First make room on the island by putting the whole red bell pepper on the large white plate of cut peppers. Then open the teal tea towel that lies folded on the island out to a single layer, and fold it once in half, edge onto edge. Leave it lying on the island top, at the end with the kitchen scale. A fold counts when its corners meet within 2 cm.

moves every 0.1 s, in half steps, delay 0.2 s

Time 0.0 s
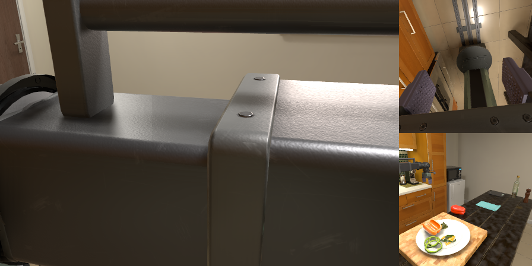C522 R458567292500600500523500597094e482518286

hold
B501500498
B504500493
B508500487
B513500480
B517500474
B522501467
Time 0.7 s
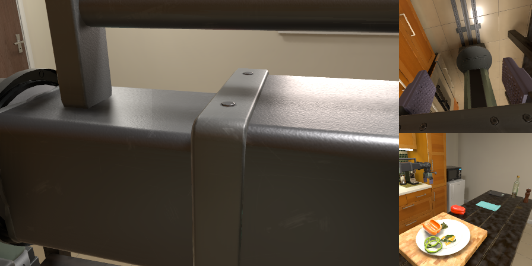C522 R456567297500600500526500597094e481518289

B526502461
B531503456
B535504450
B540506445
B544509440
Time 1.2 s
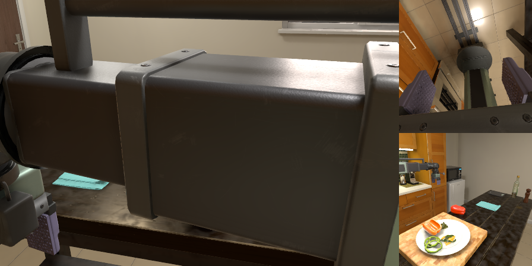C522 R450567321500600500540501592094e474518308

B548512436
B551516432
B554520428
B558523425
B559528423
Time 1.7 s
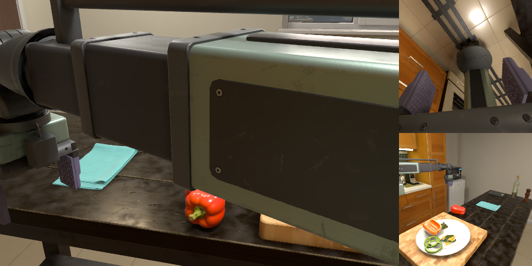C522 R443567358500600500561501579094e463518340

B559534421
B559538419
B558542418
B555546418
B552550418
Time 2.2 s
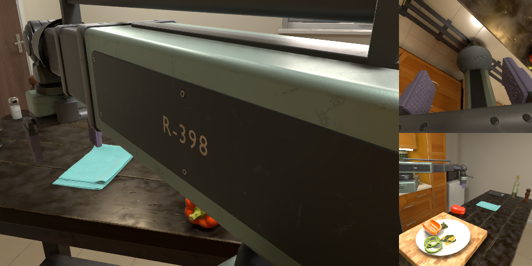C522 R439567399500600500582501557094e454518375

B548552419
B544554420
B539555421
B534555424
B529554427
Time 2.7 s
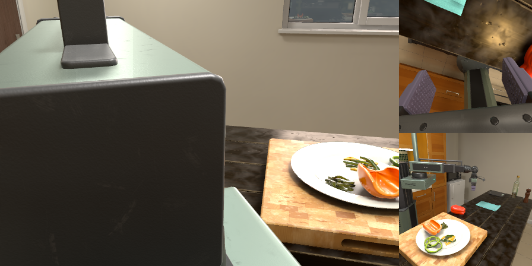C522 R443567426499600500595501532094e451518402

B525551430
B520549433
B515546437
B512542442
B509537447
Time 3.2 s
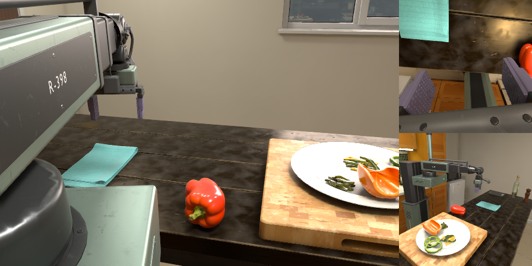C522 R453567442499600500600501502094e453518416

B506533452
B504529458
B503525464
B502521469
B501516475
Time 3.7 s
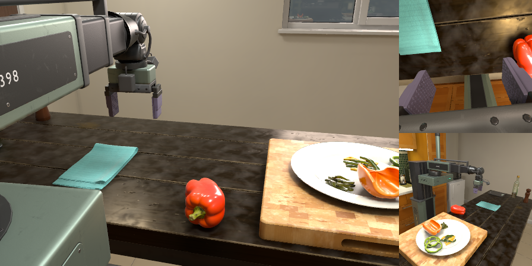C522 R462567444499600500599501483094e458518419

B500511482
B500507489
hold
hold
hold
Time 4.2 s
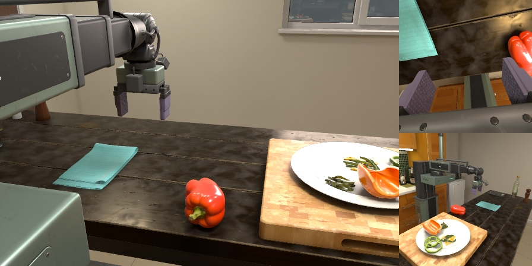C522 R467567443500600500597500476094e461518419

hold
hold
E506502
E526507
E557516
E590525
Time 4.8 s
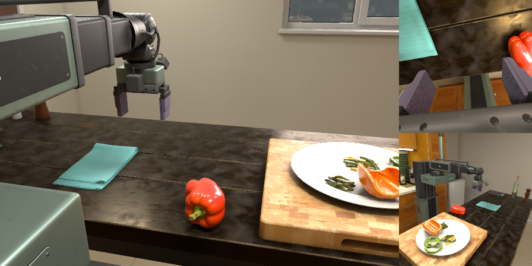C522 R467567443500600500597500476094e461518419

E617533
E633537
E637538
E627536
E604529
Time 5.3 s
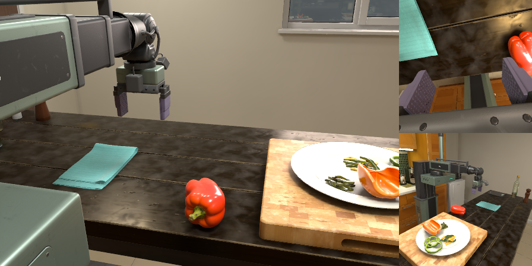C522 R466567443500600500597500476094e461518419

E571520
hold
hold
hold
hold
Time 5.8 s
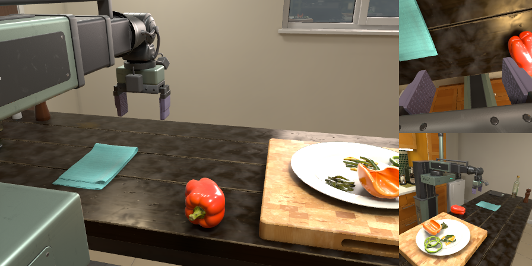C522 R466567443500600500597500476094e461518419

hold
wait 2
R517500485500496500500
R536500466500492500500
R559500446500488500500
R572500433500486500500
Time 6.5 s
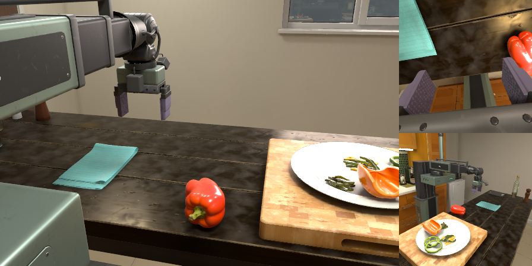C522 R468567442500600500597500477094e462518418

R578500427500484500500
R579500425500484498500
R579500425498484498500
R578500429498484498500
R562500442500488498500
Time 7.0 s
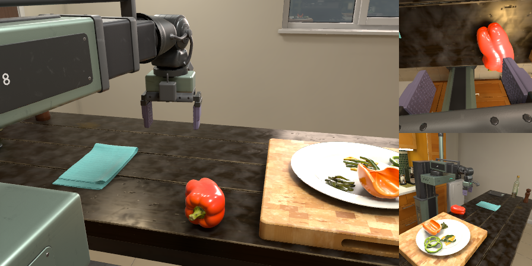C522 R487567424499600501600501491094e477518401

R543500459500490500500
R523500479
R510500493
hold
R500500500
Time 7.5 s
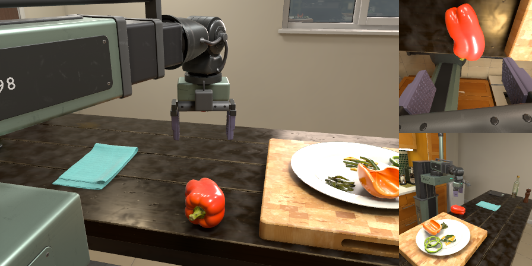C522 R501567411499600501600501501094e488518390

hold
R500510500e498510500
R500524500e498524502
R500540500e498536500
R500552500e498542500
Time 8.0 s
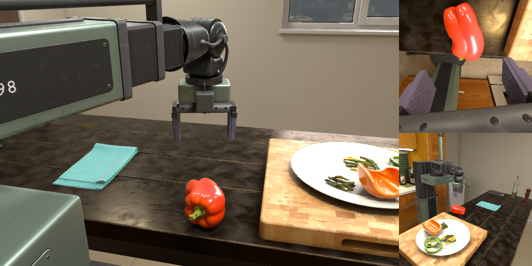C522 R502569411500600500600500501094e488519390

R500556500e498544500
R500556500e498544502
R500556500e498544502
R500552500e498542502
R500544500e498542500
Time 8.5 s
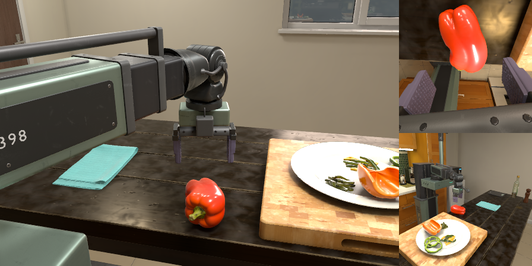C522 R502581411500600500600500501094e488531390

R500526500e498526500
hold
hold
R498498506500490498500
R499500514500480498500
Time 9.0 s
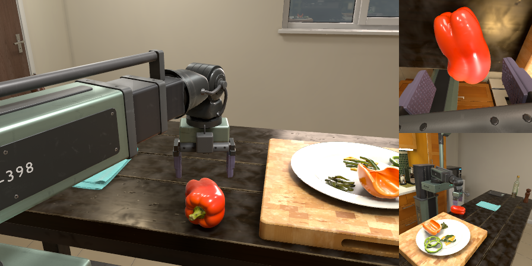C522 R502588411500600500600500501094e488539390

R497500516500478500500
R497500514500480500500
R499500508500486500500
hold
hold
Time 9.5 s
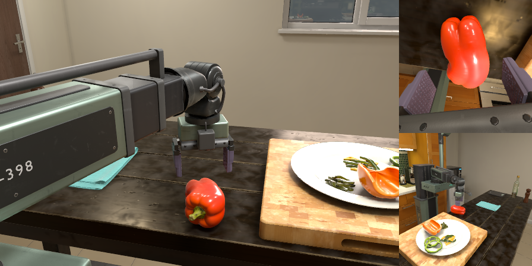C522 R501588414500600500599500517094e487539393

hold
R500510500e500510502
R500524500e500524502
R500540500e500536502
R500552500e500542502
R500556500e500544502
